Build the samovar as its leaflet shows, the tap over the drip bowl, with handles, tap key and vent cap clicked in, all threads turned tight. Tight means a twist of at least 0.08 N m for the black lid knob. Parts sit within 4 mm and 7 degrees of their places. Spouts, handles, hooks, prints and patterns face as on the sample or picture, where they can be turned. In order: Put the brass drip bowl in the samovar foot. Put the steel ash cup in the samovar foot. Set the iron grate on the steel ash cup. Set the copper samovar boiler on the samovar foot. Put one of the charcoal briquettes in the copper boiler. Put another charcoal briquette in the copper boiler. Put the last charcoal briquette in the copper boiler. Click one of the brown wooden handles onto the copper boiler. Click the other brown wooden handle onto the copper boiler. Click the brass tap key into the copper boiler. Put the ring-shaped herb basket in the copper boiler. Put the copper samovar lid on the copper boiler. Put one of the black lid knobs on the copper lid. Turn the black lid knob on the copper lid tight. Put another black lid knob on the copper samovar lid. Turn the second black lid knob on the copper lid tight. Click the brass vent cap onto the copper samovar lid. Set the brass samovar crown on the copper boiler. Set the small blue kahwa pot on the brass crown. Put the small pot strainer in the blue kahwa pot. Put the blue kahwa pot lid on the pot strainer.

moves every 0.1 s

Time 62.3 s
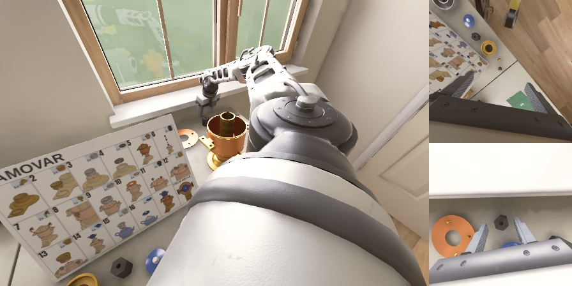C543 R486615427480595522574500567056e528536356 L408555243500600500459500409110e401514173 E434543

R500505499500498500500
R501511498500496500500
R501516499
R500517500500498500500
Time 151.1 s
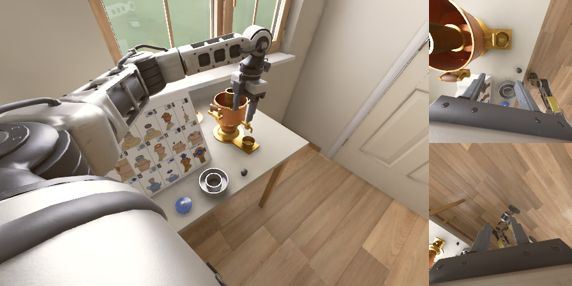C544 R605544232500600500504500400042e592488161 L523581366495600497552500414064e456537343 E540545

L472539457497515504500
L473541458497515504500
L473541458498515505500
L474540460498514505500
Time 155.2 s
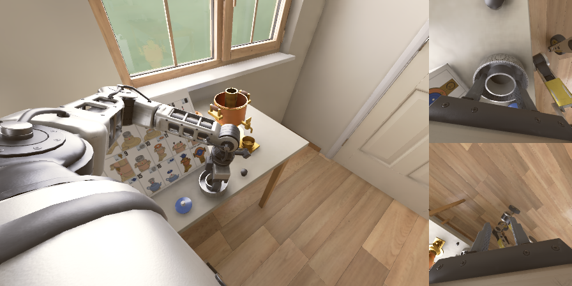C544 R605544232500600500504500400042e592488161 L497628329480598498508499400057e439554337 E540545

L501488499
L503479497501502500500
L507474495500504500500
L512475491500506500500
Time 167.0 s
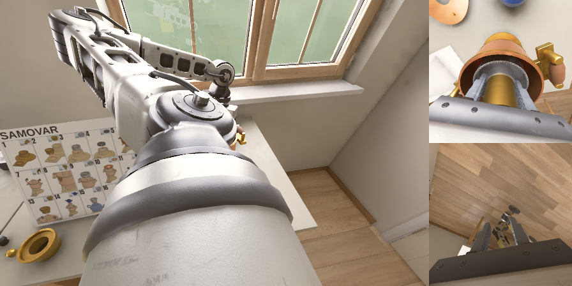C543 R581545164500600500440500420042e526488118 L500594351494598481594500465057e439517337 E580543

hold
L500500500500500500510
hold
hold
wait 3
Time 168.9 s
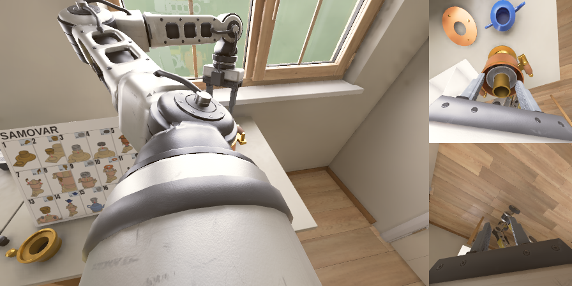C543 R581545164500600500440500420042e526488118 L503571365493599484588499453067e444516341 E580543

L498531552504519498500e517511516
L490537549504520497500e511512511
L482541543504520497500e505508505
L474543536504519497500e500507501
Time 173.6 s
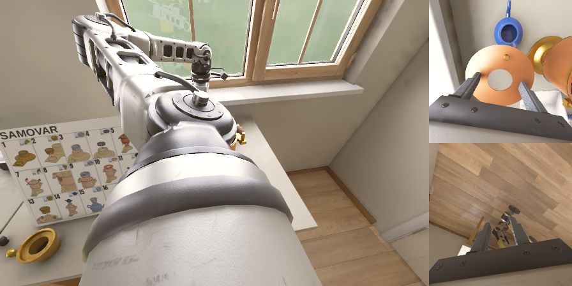C543 R581544164500600500440500420042e526488118 L489589397500600500490500400083e444520342 E580543

L535456483500526500500
L530461477500528500500
L525467471499529500500
L517473465499529500500
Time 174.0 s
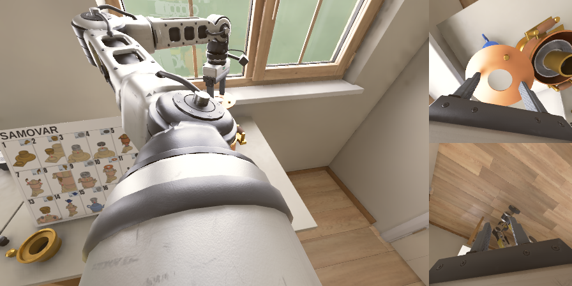C543 R581545164500600500440500420042e526488118 L502572387499600500450500413083e445518342 E580543

L511478461500530500500
L505485456500529499500e486502488
L499492453500528499500e482504484
L493498453499526500500e481504482
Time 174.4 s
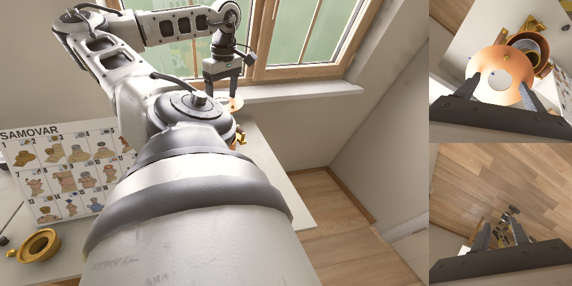C543 R581545164500600500440500420042e526488118 L504566368500600501418500443083e440518337 E580543

L490503456499522500500
L490509466499517500500
L492513475499511500500
L496512485499506500500
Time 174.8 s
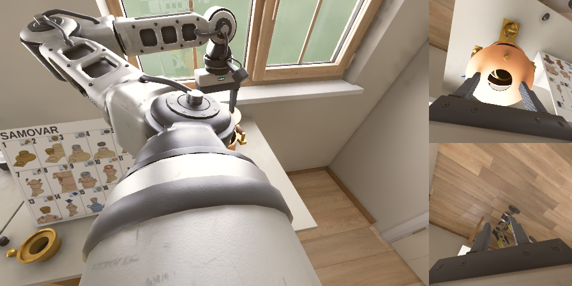C543 R581545164500600500440500420042e527488118 L501569353500600501406500467083e433519330 E580543

L498509493500503500500
L499505498
hold
L500499500499500500500
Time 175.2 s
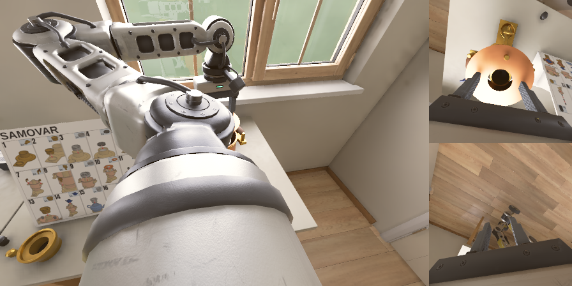C543 R581545164500600500440500420042e527488118 L500572351500600501405500469083e432520329 E580543

hold
hold
hold
L500501500
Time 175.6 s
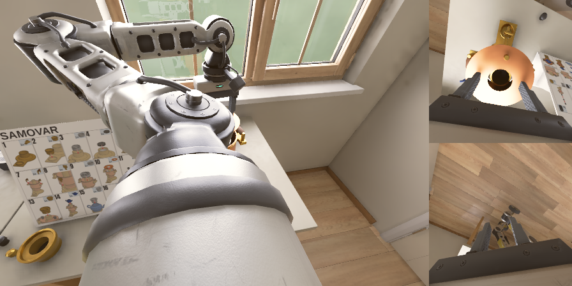C543 R581545164500600500440500420042e527488118 L500571351500600500405500470083e432520329 E580543

L499502500
L499504499
L499504499
L500504500
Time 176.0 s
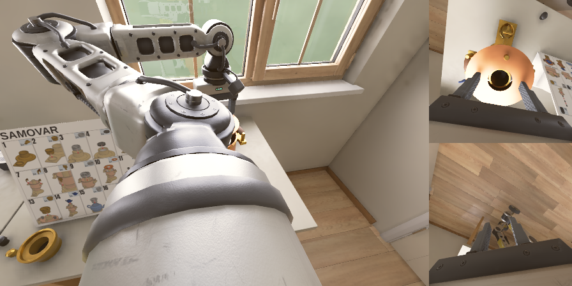C543 R581545164500600500440500420042e527488118 L500573351499600500405499469083e431520328 E580543

L500504501
L500505500
L500505500
L500504500
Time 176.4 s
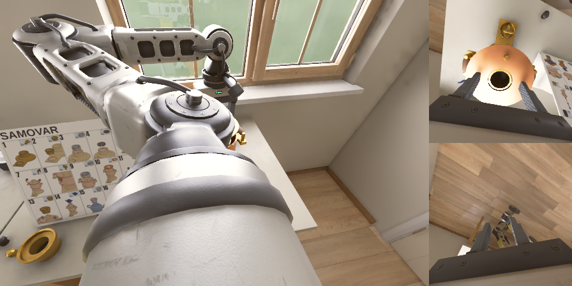C543 R581545164500600500440500420042e526488118 L500576351499600500405500469083e431520328 E580543

L500504500
L500504500
L500504500
L500503499
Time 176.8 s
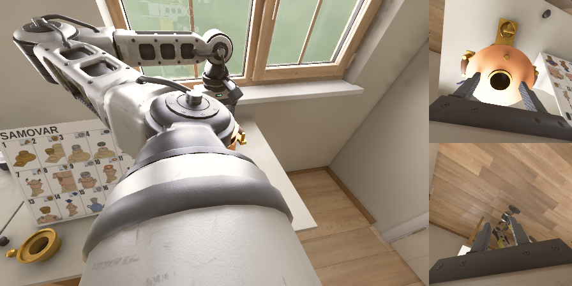C543 R581545164500600500440500420042e527488118 L500578351499600500405500469083e431520328 E580543

hold
hold
hold
L500503500
L500507500e498505500
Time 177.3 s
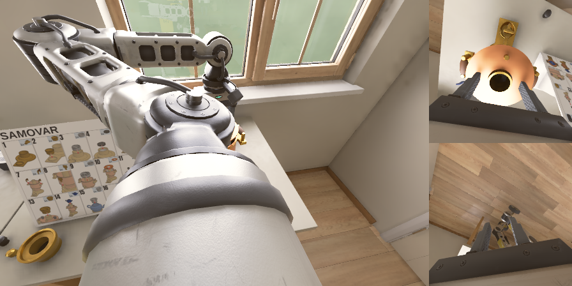C543 R581545164500600500440500420042e527488118 L500579351500600500405500469083e431520328 E580543

L500512500
L500514500
L500512500
L500507500
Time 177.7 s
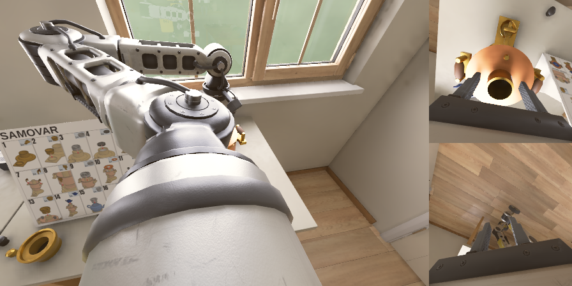C543 R581545164500600500440500420042e526488118 L500584351499600500405499469083e432522329 E580543

L500503500
hold
hold
L500501500500500500490
hold
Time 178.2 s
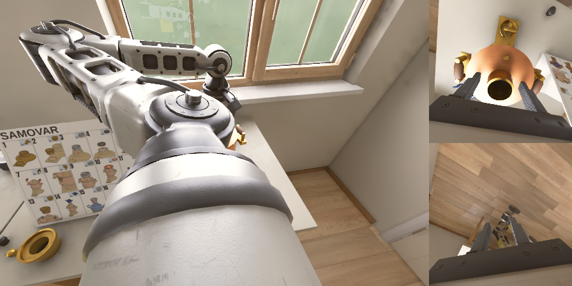C543 R581545164500600500440500420042e527488118 L500585351499600500405499469073e432521329 E580543

hold
hold
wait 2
L500496500
L500489500
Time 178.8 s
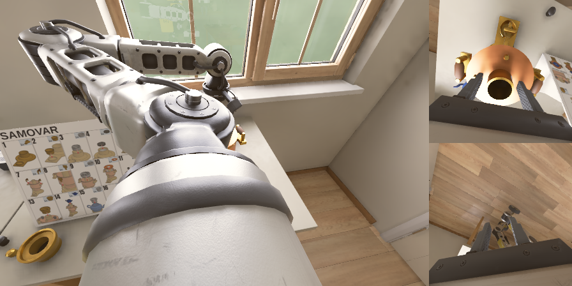C543 R581545164500600500440500420042e527488118 L500583351500600500405500470073e432521329 E580543

L500477500
L499467500
L499458500e500496499
L500452500e501497502
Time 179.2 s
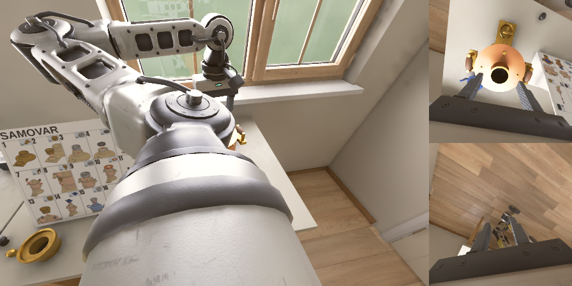C543 R581545164500600500440500420042e527488118 L499570351500600500405500469073e431520328 E580543

L502454498500499500500
L504461494500497500500
L508473485500492500500
L515484476500486500500
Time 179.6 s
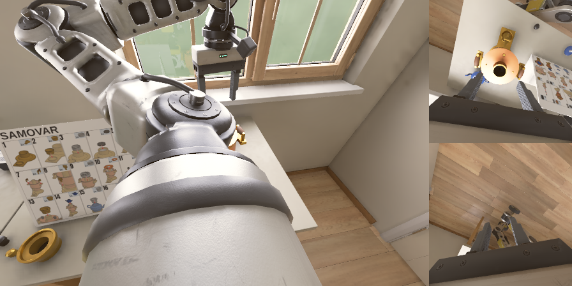C543 R581545164500600500440500420042e527488118 L502553347500600501408500461073e434516330 E580543

L527493471500478500500
L537498471499472500500
L542500479499472500500
L543501490500474499500
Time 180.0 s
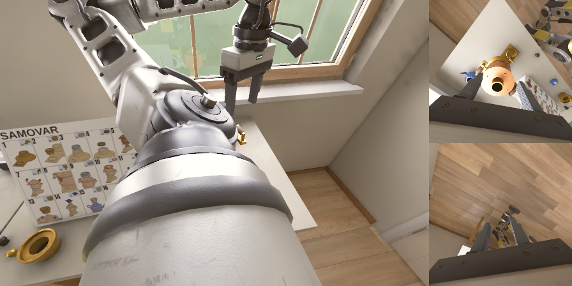C543 R581545164500600500440500420042e526488118 L518552336499600501429500430073e445509339 E580543

L538501499500479499500
L530500503499484499500
L520500504499490499500
L511500503500494499500
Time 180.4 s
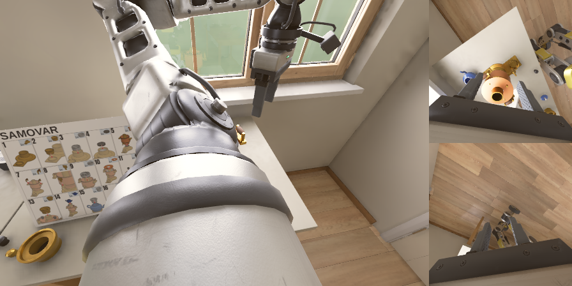C543 R581545164500600500440500420042e526488118 L529552337500600500445500416073e458507347 E580543

L505500501
hold
L501500500500500500500
L500500501
